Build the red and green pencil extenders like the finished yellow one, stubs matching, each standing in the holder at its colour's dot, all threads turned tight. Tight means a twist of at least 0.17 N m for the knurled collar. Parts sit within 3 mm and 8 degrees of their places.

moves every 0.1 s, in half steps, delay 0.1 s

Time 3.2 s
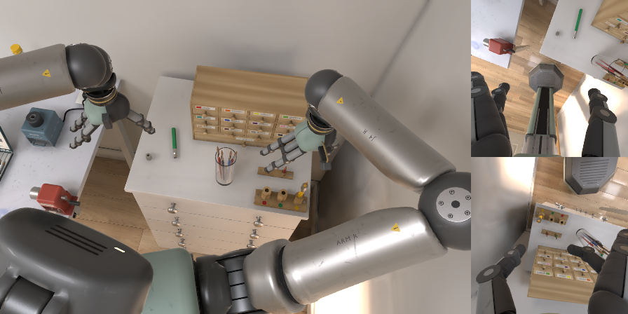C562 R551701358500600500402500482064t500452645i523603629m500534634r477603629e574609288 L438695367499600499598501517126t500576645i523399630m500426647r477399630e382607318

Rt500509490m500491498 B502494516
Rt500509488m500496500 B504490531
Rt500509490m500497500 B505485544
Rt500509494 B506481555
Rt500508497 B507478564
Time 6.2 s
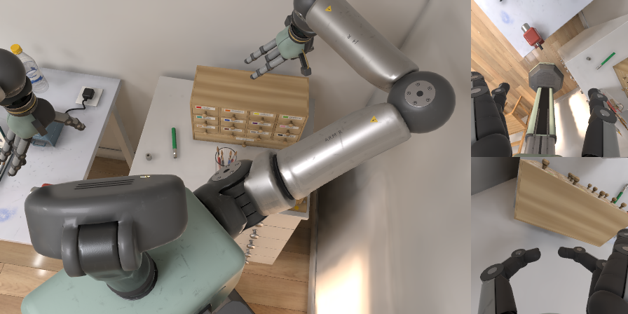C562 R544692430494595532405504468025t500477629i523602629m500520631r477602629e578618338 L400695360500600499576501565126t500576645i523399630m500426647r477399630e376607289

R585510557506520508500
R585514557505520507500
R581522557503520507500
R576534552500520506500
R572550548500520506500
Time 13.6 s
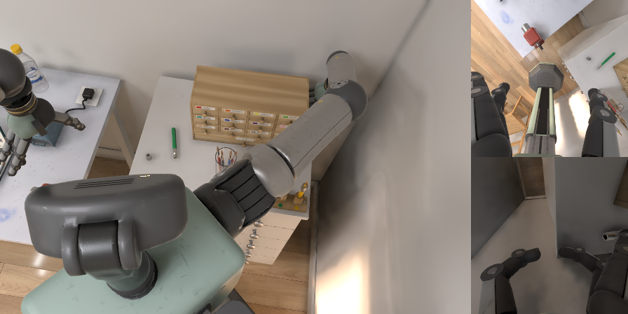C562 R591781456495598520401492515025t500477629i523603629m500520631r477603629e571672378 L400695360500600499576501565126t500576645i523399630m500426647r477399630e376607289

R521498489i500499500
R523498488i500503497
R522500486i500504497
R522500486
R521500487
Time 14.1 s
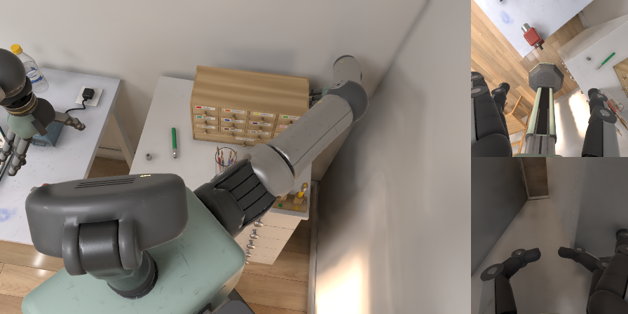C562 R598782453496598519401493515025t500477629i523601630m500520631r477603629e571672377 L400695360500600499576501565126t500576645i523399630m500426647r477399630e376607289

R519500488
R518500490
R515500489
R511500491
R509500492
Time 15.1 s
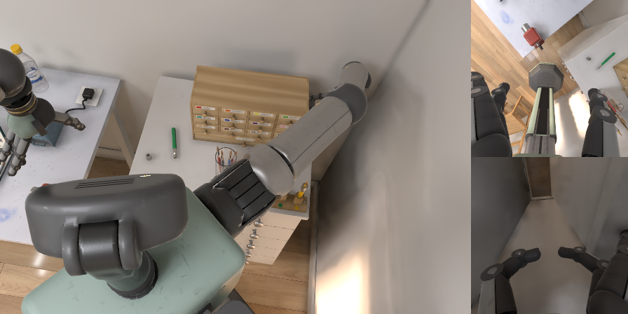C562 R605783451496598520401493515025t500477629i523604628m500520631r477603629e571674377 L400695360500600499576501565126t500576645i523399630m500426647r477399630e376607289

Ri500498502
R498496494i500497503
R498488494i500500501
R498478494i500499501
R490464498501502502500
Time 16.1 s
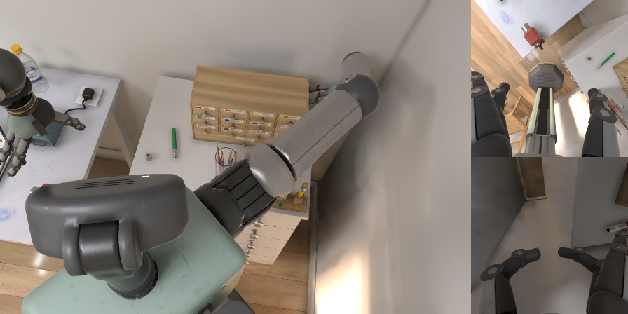C562 R598772452490598520402487517025t500477629i523601630m500520631r477603629e574663375 L400695360500600499576501565126t500576645i523399630m500426647r477399630e376607289

R480490500
R492494497
R498496494501500502500
R500498496
hold
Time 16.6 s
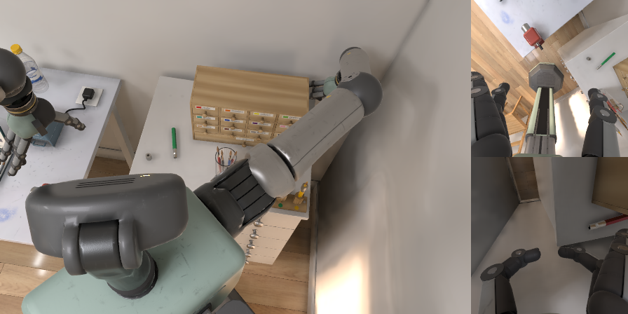C562 R593770452486597520403483518025t500477629i523601630m500520631r477603629e574661374 L400695360500600499576501565126t500576645i523399630m500426647r477399630e376607289

hold
Rt500493504m500507504
Rt500470511m500531512
Rt500443507m500561508
Rt500434495i500501498m500570494
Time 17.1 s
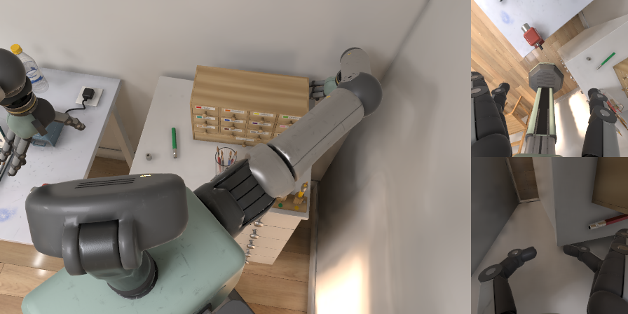C562 R593770453486597520403482518056t500464637i523601630m500537640r477603629e574661374 L400695360500600499576501565126t500576645i523399630m500426647r477399630e376607289

Rt500443485
Rt500465485m500525488
Rm500511493
Rt500493495
Rt500499500i500503497m500498501r500498501
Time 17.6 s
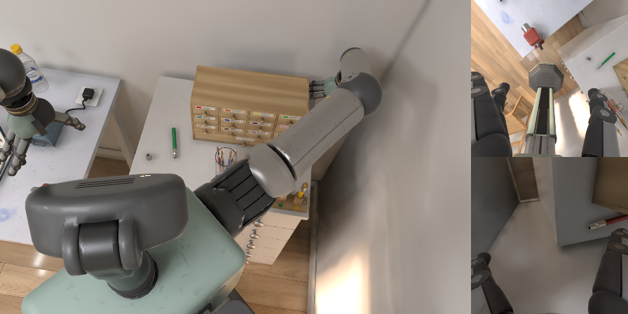C562 R593770452486597520403482518126t500400627i523598633m500600630r477603629e574661374 L400695360500600499576501565126t500576645i523399630m500426647r477399630e376607289

R490500498501502502500t500505504i500499499m500493504r500494503
R480506498500502506500i500495501m500489507r500491505
R465516500499502509500t500506505i500493502m500494503r500490506
R455522502499504513500t500504504i500494501m500495503r500496502
R460522502498504512500t500504504i500502497r500496502
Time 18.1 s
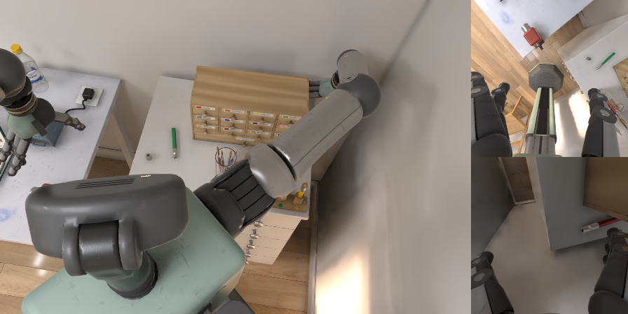C562 R587772453481596520405477520126t500404630i523591637m500592635r477593635e574662374 L400695360500600499576501565126t500576645i523399630m500426647r477399630e376607289

R472518501500502506500t500505504i500501499
R482514499t500503502i500498501m500498501r500499500
R490508498501500502500i500498501m500500501r500499500
R497502497t500501501
R498500496r500500501
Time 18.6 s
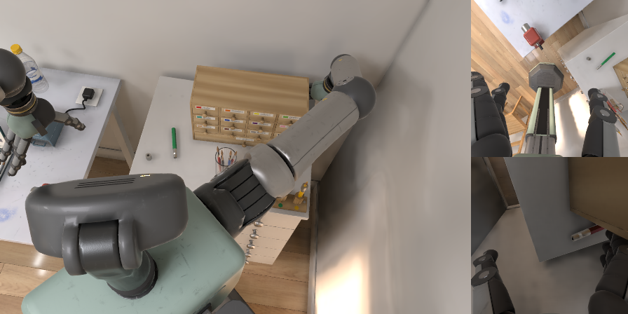C562 R581777454477595520406473522126t500408634i523590636m500590636r477590636e573666376 L400695360500600499576501565126t500576645i523399630m500426647r477399630e376607289

hold
hold
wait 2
R498500496
R498504496
R500508496
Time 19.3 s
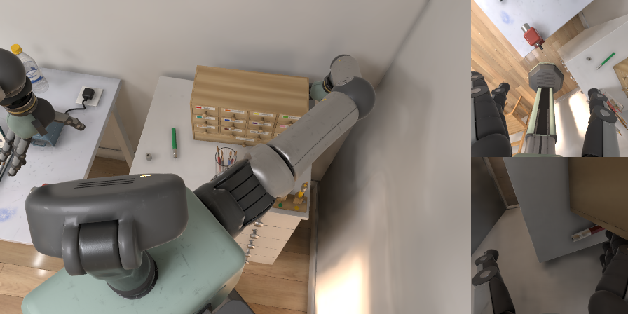C562 R581777454477595520406473522126t500408635i523590636m500590637r477590637e573667376 L400695360500600499576501565126t500576645i523399630m500426647r477399630e376607289

R500510496
R498508496
R498506496
R501508497
R501508497
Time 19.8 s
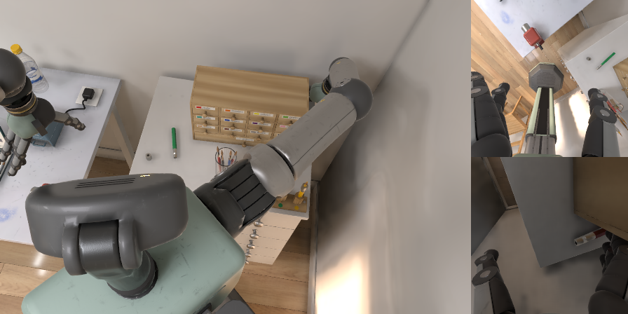C562 R581780454477595520406473522126t500408635i523590636m500590637r477590637e572669376 L400695360500600499576501565126t500576645i523399630m500426647r477399630e376607289

R498508496
R498508496
R500508496
R500504496
R500504494
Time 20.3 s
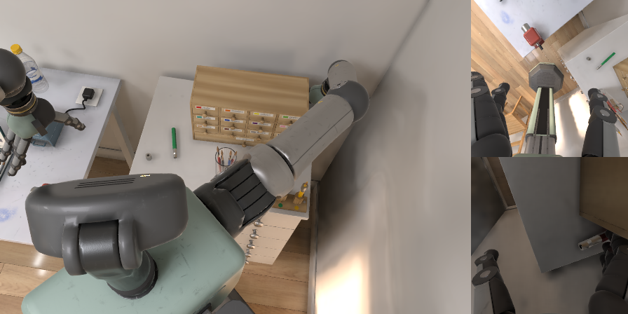C562 R581783454477595520406473522126t500408635i523590636m500590637r477590637e571672377 L400695360500600499576501565126t500576645i523399630m500426647r477399630e376607289

R498504494
R498504496
R498504496m500499500
R498506496
R500508496i500499501m500498500
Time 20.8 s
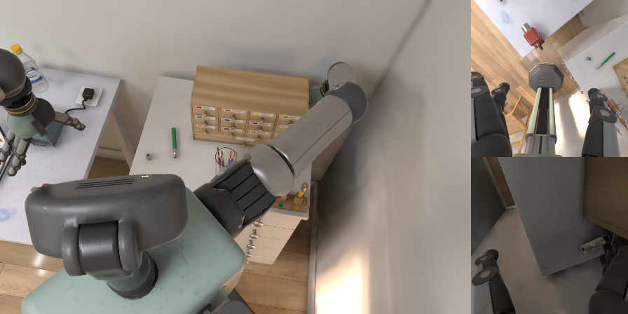C562 R581785454476595520406472522126t500408635i523591635m500591636r477590637e571673377 L400695360500600499576501565126t500576645i523399630m500426647r477399630e376607289

R498496496i500498502
R498494496
Ri500497502m500497502
hold
hold
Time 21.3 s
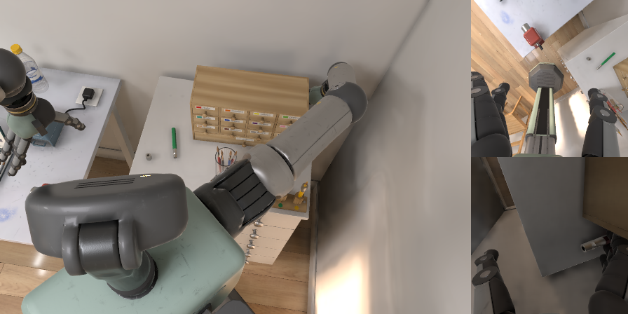C562 R581785454476595520406472522126t500408635i523590636m500590636r477590637e571673377 L400695360500600499576501565126t500576645i523399630m500426647r477399630e376607289

Rm500498501
hold
R500502496
hold
R502502495i500497502
R504502494
R509500492m500497502
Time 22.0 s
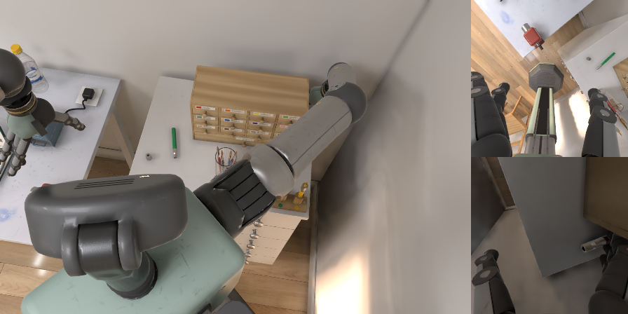C562 R581785454476595520407472522126t500408635i523591636m500591635r477590637e571673378 L400695360500600499576501565126t500576645i523399630m500426647r477399630e376607289

R514500492
R516500491m500496503
R518500490
R519498490i500496502
R518498490m500495504
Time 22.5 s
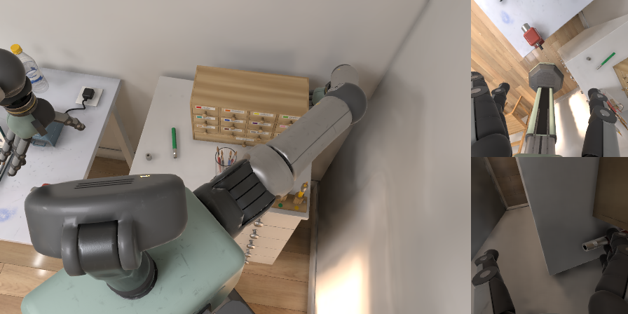C562 R585785453476595520407472522126t500408635i523590636m500591635r477590637e571674377 L400695360500600499576501565126t500576645i523399630m500426647r477399630e376607289

R514500492
R511500491m500495503
R508500492m500494503
R506500493
hold
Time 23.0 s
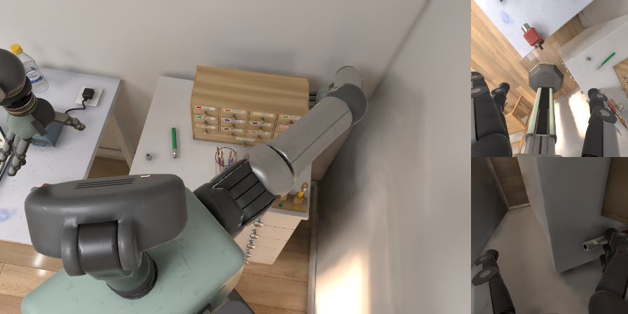C562 R587785452476595520407472522126t500408635i523589637m500590636r477590637e571674377 L400695360500600499576501565126t500576645i523399630m500426647r477399630e376607289

hold
R504500494i500498501m500494503
R506500493498500496500
R509498492
R511498491500498496500
R517496489500498494500
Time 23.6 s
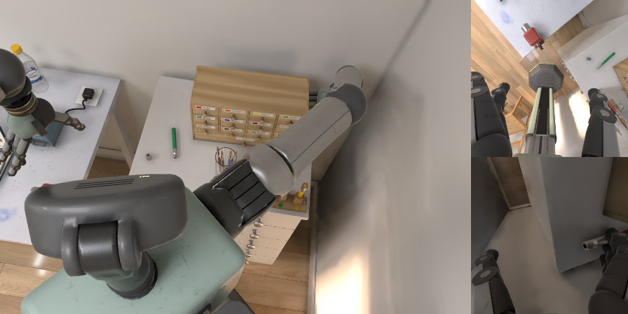C562 R588785452476595519406472522126t500408635i523589637m500589637r477590637e571674377 L400695360500600499576501565126t500576645i523399630m500426647r477399630e376607289

R521496487499498492500
R522496486499498492500
R526494485499498492500i500499501m500496502
R526494485499496492500
R524496485498496490500
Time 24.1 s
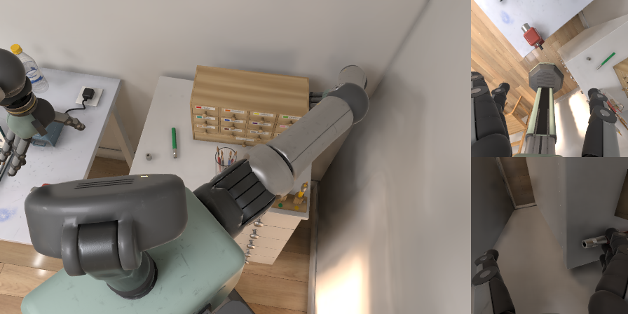C562 R594784450480596518405477520126t500408635i523589636m500589637r477590637e572673377 L400695360500600499576501565126t500576645i523399630m500426647r477399630e376607289

R524496485498498490500
R526494485499498492500
R524494485499498492500m500496502
R521496487i500497502
R515496489498498494500m500497502
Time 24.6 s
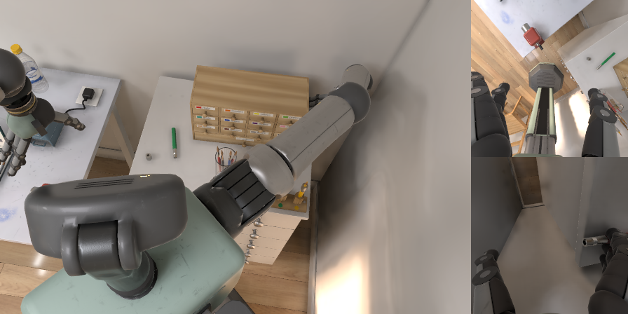C562 R600783447486598516403483518126t500408635i523591636m500589636r477590637e572672376 L400695360500600499576501565126t500576645i523399630m500426647r477399630e376607289

R511496491
R506498493
R506498493500500496500
R501496493m500498502
R501492493
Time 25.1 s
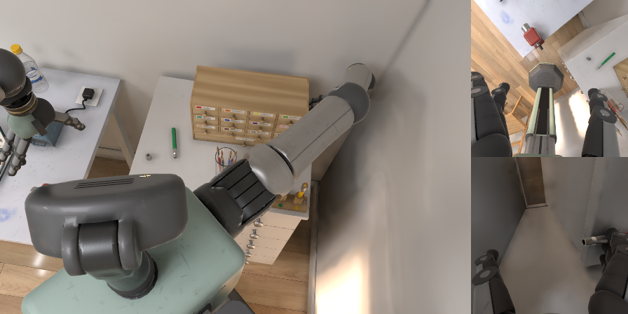C562 R603782447488598515403485517126t500408635i523590636m500589637r477590637e572672376 L400695360500600499576501565126t500576645i523399630m500426647r477399630e376607289

R500488496
R500480496
R500472494
R500466494i500501499m500502498
R498468496
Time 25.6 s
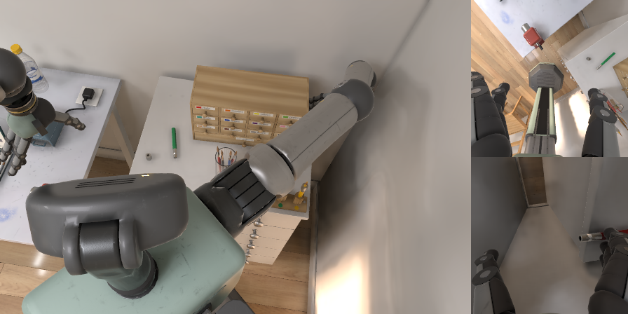C562 R603779446489598515402487517126t500408635i523588638m500587639r477590637e573668376 L400695360500600499576501565126t500576645i523399630m500426647r477399630e376607289

R498474496i500502499
R498482496
R498486496
Rm500501500
hold
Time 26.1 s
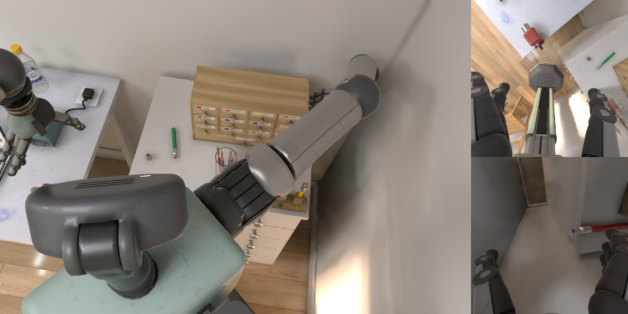C562 R603773446489598515402487517126t500408635i523590637m500589637r477590637e574663375 L400695360500600499576501565126t500576645i523399630m500426647r477399630e376607289

hold
Rt500501501i500500499m500499501r500500499
Rt500505503i500504498m500495503r500504498
Rt500510507i500507496m500490507r500507496
Rt500514509i500508496m500486509r500508496
Rt500512508i500509494m500488508r500509494
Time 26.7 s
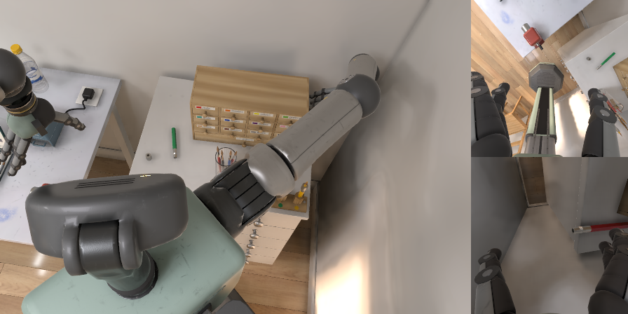C562 R603773446489598515402487517126t500414638i523595634m500584641r477595634e574663375 L400695360500600499576501565126t500576645i523399630m500426647r477399630e376607289

Rt500509505m500492504r500506496
Rm500496502
hold
hold
R501492493500496500500t500504500m500496500
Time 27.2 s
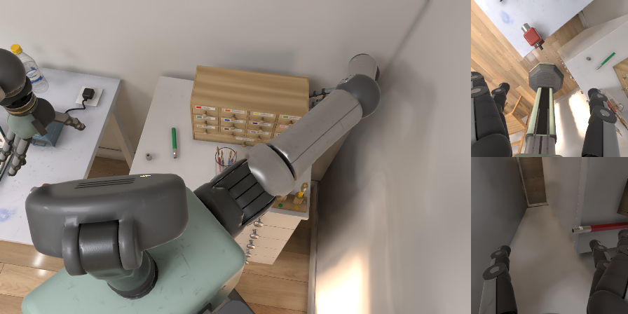C562 R603773446489598515402487517126t500424645i523602629m500574647r477602629e574663375 L400695360500600499576501565126t500576645i523399630m500426647r477399630e376607289

R500488489500490500500t500507500m500493500
R499484487502484499500t500510500m500490500
R498482486501478497500t500510500m500490500
R500480485500474496500t500509500m500489500
R499484483500470496500t500508500m500489500
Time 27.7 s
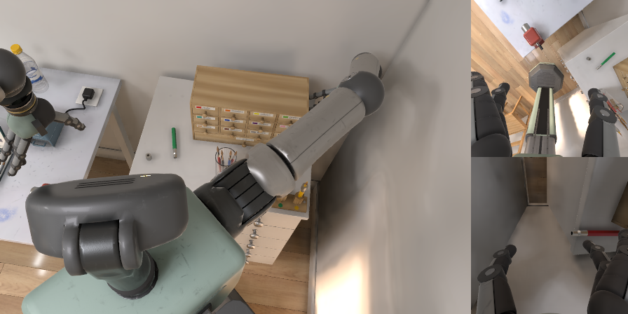C562 R603769444489598514401488503109t500435645i523602629m500562647r477602629e575659374 L400695360500600499576501565126t500576645i523399630m500426647r477399630e376607289

R500486485501468497500t500506500m500489500
R499488487501466497500t500506500m500489500
R500490489501466497500t500506499m500489498
R500490489501468497500t500507499m500489494
R498492490501468497500t500508499m500489489
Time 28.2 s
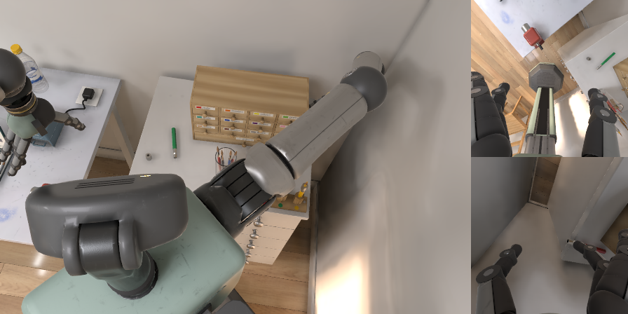C562 R603767442488599511404491472083t500445645i523602629m500545646r477602629e574655373 L400695360500600499576501565126t500576645i523399630m500426647r477399630e376607289

R498494490501468497500t500509500m500490487
R498498490501468497500t500509497m500490489
R499498492501468497500t500510494m500490494
R497496493501468497500t500509490m500490497
R495496493502466499500t500509487m500494499
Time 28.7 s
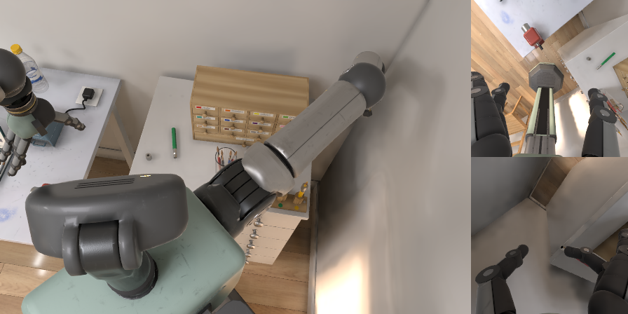C562 R603766440487599508417494444053t500457642i523602629m500528631r477602629e573654374 L400695360500600499576501565126t500576645i523399630m500426647r477399630e376607289

R493496494502466499500t500509489m500495500
R494496496501468497500t500509493m500496500
R491498495501468497500t500508497
R488498497502468499500t500507500
R484498498502468499500t500506500
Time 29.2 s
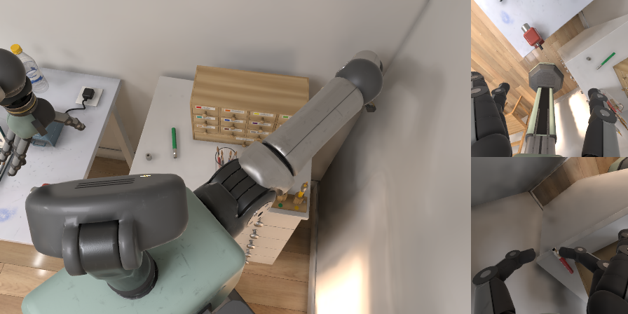C562 R601766439487599505439496421032t500471628i523602629m500521631r477602629e571653376 L400695360500600499576501565126t500576645i523399630m500426647r477399630e376607289

R482498499500468500500i500500501m500498499
R479498502500468500500t500505498i500498502m500494497r500497503
R474500505503466501500t500501500i500500501m500501500r500501500
R466504508503466501500m500499500r500501500
R461506510502470499500t500501501m500503502
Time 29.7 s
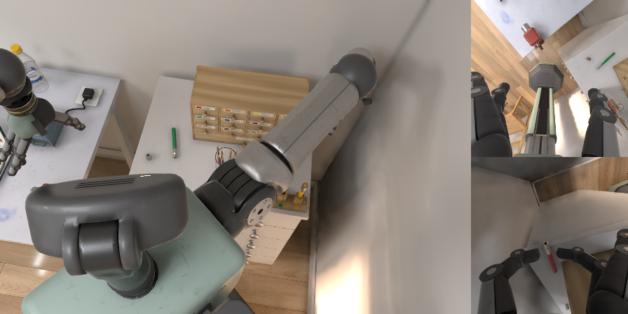C562 R595767441486599502466497406024t500477628i523602630m500519629r477602629e569652379 L400695360500600499576501565126t500576645i523399630m500426647r477399630e376607289

R455512512502474499500
R452516514502478499500
R457516512500486500500
R467514510501494502500
R478510505501498502500
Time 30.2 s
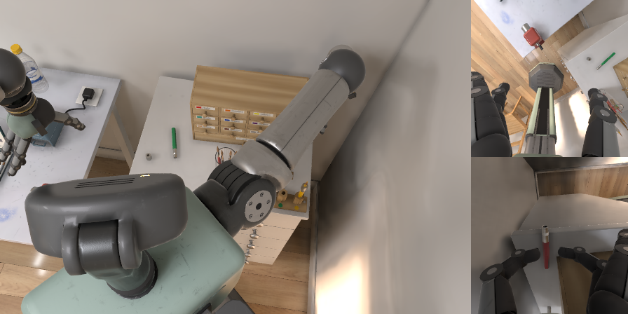C562 R584771445486599500486498401025t500477629i523602629m500520631r477603629e564653383 L400695360500600499576501565126t500576645i523399630m500426647r477399630e376607289

R486506502
R489502500
R493500499
hold
R498496496
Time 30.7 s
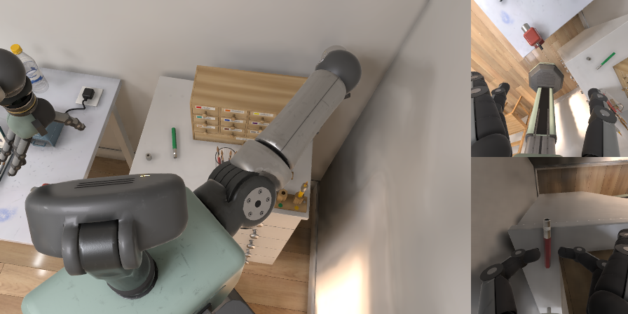C562 R580774447485599500486498401025t500477629i523602629m500520631r477603629e563656385 L400695360500600499576501565126t500576645i523399630m500426647r477399630e376607289

R498496496
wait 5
R500494494
hold
hold
hold
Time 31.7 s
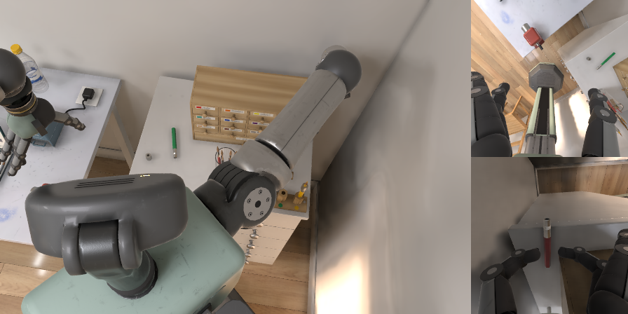C562 R580773447485599500486498401025t500477629i523602629m500520631r477603629e563655385 L400695360500600499576501565126t500576645i523399630m500426647r477399630e376607289

hold
R500500496
R498502496501500497500
R498504496
R498506496
R500508496
R500506496
